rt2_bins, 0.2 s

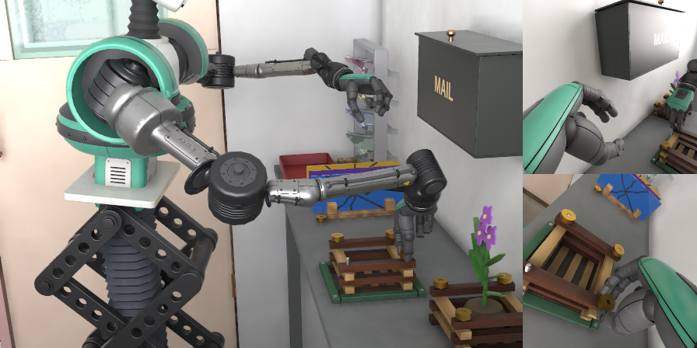R 566 -167 87, 0 0 -100, -3 100 0, 18, tips 15 30 124, 24 62 125, 6 64 126, -10 40 64, -21 39 58. L 520 170 291, 11 -70 -71, -85 30 -43, 32, tips 15 -23 124, 24 -71 125, 6 -70 125, -10 -40 66, -21 -39 59. Base. Camera 402 -1432 641, -8 95 -29, 100 8 -4

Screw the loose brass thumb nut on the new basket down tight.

0 128 128 128 128 128 88 248 128 129 128 128 128 128 128 128 128 128 128 127 128 128 127 128 128 128 128 128 128 170 128 128 128 128 128 128 128 128 128 128 128 128 128 128 128 128 128 128
